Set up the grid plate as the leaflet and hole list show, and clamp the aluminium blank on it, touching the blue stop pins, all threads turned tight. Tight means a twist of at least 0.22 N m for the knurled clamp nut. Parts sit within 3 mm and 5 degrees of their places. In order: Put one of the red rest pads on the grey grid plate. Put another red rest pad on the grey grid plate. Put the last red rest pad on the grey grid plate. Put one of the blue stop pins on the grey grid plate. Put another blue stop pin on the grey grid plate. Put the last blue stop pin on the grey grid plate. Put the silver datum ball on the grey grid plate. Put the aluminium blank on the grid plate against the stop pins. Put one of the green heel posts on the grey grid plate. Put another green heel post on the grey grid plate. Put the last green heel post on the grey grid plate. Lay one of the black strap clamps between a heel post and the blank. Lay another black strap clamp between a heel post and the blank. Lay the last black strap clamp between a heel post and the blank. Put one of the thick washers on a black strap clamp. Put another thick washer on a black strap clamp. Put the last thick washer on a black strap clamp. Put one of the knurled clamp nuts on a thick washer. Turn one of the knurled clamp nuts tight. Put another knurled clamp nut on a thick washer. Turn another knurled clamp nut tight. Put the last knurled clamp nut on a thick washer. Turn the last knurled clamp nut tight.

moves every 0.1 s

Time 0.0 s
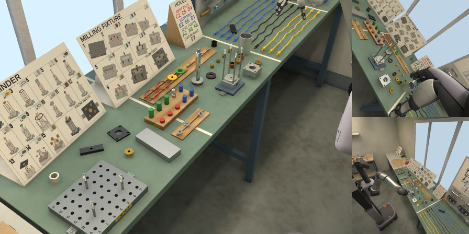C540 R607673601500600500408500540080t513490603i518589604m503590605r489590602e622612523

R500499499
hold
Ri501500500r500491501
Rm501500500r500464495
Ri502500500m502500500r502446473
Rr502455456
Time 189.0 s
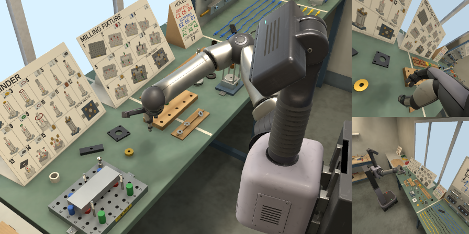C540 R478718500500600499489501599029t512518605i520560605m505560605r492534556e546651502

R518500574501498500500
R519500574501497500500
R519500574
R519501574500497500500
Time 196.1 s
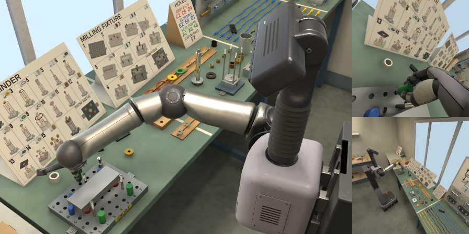C540 R425726449500600500483500599012t512527604i520552605m505552605r492536547e497662455

hold
Rt501514495
Rt501513496m500495498
hold
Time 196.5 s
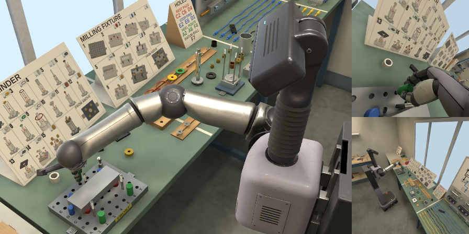C540 R425726449500600500483500599012t512527604i520552605m505552605r492536547e497662455

hold
hold
R501499500
R501500500
R501501500
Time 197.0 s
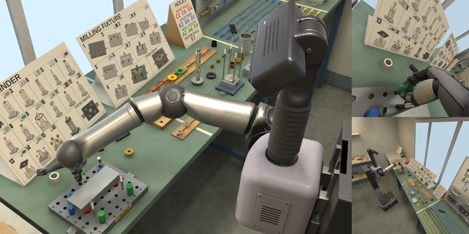C540 R425726450500600500483500599012t512527604i520551605m505552605r492536547e497662455

R502503500
R501503500
R501505500
R501505499t502513496i499492497
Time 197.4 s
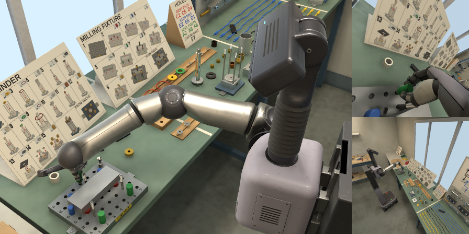C540 R426728450500600500483500599012t512527604i520551605m505552605r492536547e497663455

R501505499
R501504499
hold
hold
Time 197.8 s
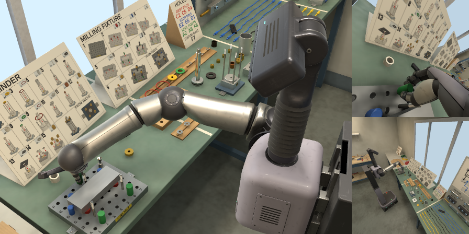C540 R426729450500600500483500599012t512527604i521551605m505552605r492536547e497663455

hold
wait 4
R501500499500499500500
R501501499
R501503499
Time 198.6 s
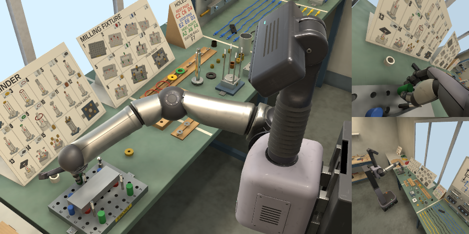C540 R426730450500600500482500598012t512527604i521551605m505552605r492536547e497663455

R501504500
R501504499
R501503499t502510497i498494498m500496498
Rt501503499i499498499m500499499
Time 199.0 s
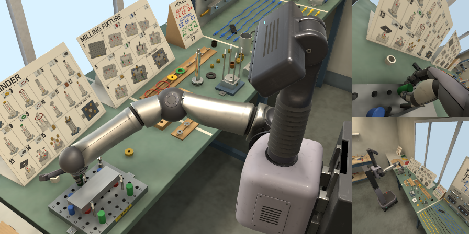C540 R426731450500600500482500598012t512527604i520551605m505552605r492536547e497664455

Rt500499500i500501500m500501500
Rt500498500i501502500m500502500
Rt500497500i501503500m500504500
Rt500496500i500504500m500505500
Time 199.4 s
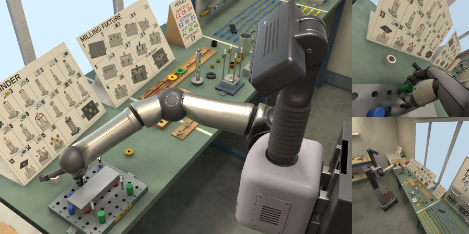C540 R426731450500600500482500598018t512524604i521554605m505555605r492536547e497664454

Rt500494500i500506500m500506500r500499503
Ri499505500r500498505
Rr500498506
Rr500499505
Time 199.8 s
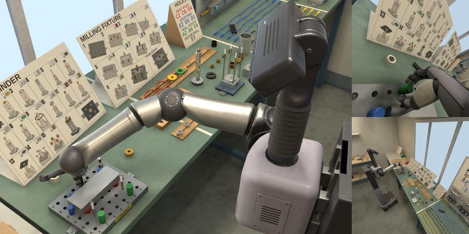C540 R426731450500600500482500598028t512519604i520559605m505560605r492534553e497664454

hold
Rr500500502
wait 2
R500491500t501500500
R501482502t501496500i500505500m500504500
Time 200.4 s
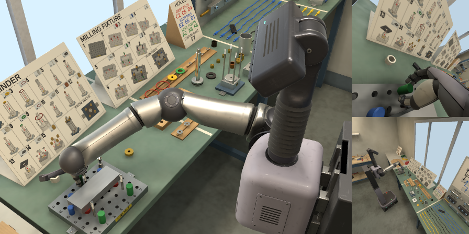C540 R426731450500600500482500598029t512518604i520560605m505560605r492534555e497664454

R501469510e506485511
R502464521500498500500t500496500
R503471540500497500500
R504486556500495500500
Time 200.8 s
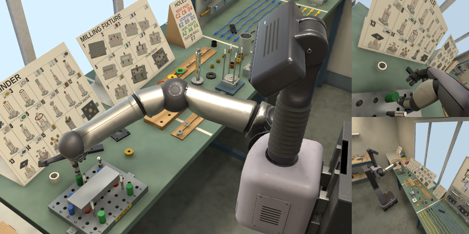C540 R426721456500600500481500598037t513514604i520564605m505564605r492534555e500658460

R504504569500494500500e517501540
R504516573500494500500
R505525570500494500500
R504527561500495500500
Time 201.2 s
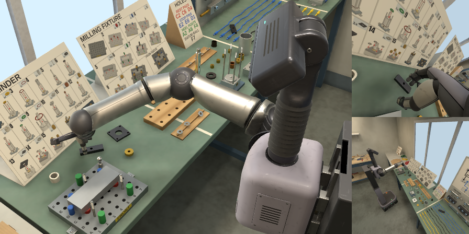C540 R426725479500600499474501597037t513514604i520565605m505564605r492534555e505660472

R504524544
R502518527501498501500
R501511513
R501505504
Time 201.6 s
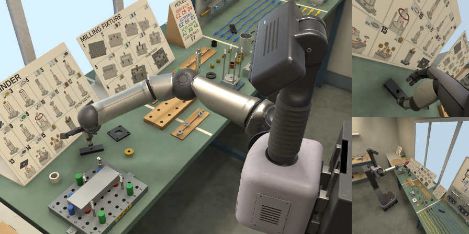C540 R427732491500600500471500596037t513514604i520565605m505564605r492534555e506664476

hold
hold
hold
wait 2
R500503499
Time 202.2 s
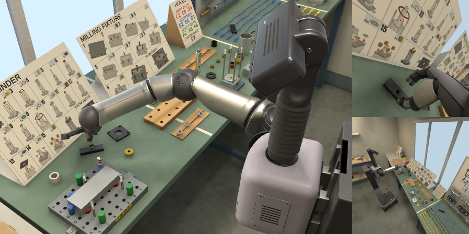C540 R427732492500600500471500596037t513514604i520565605m505564605r492534555e506664476

R500508498500499500500
R500516498
R500521498
R500519499e497514498
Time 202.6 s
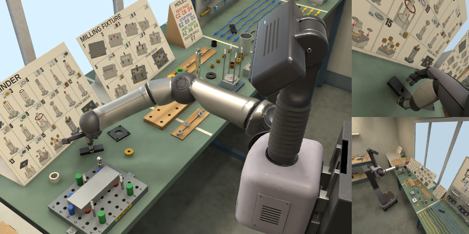C540 R427738491500600500470500595037t513514604i520565605m505564605r492534555e506666475

R501515499e498511499
R501507499500500500500e499507500
R501503499
hold
